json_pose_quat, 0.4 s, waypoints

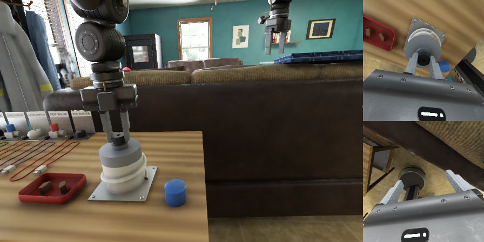R 487 -334 316, 0 0 -100, 0 -100 0, 110. L 519 369 137, 0 0 -100, -54 -84 0, 29. Camera 105 500 311, 74 -59 -33, -64 -77 -5
{"right": {"position": [0.487, -0.334, 0.316], "rotation": [0.001, 1.000, 0.000, -0.001], "gripper": 0.110}, "left": {"position": [0.519, 0.369, 0.137], "rotation": [0.001, 0.960, -0.281, 0.000], "gripper": 0.029}}

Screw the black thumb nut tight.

{"right": {"position": [0.487, -0.335, 0.316], "rotation": [0.000, 1.000, -0.002, -0.001]}, "left": {"rotation": [0.001, 0.699, -0.715, -0.001], "gripper": 0.000}}
